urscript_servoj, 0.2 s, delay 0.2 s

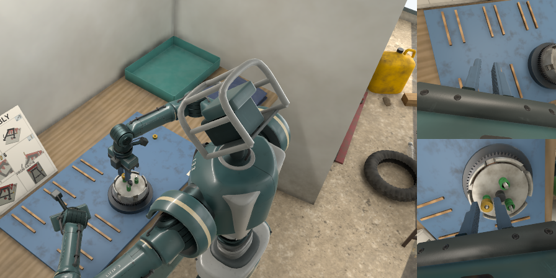R joints 73 13 -86 87 74 -89 -10, 448 4 964, 0 0 -100, -99 11 0, 27. L joints 52 77 -72 124 52 -41 -148, 457 263 997, 59 -30 -75, -44 -90 1, 21. Torso joints 492. Base. Camera -285 737 2233, 34 -61 -72, -82 -56 9
servoj([1.2809, 0.2220, -1.4999, 1.5162, 1.2832, -1.5617, -0.1793]) # right
rq_move(193) # right
servoj([0.9130, 1.3491, -1.2629, 2.1665, 0.9079, -0.7205, -2.5803]) # left
rq_move(207) # left
set_torso([0.492])
set_base([0.000, 0.000, 0.0000])

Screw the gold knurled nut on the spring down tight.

servoj([1.3214, 0.2237, -1.5527, 1.5157, 1.3268, -1.5190, -1.0261]) # right
servoj([0.9124, 1.3494, -1.2631, 2.1660, 0.9070, -0.7193, -2.5802]) # left
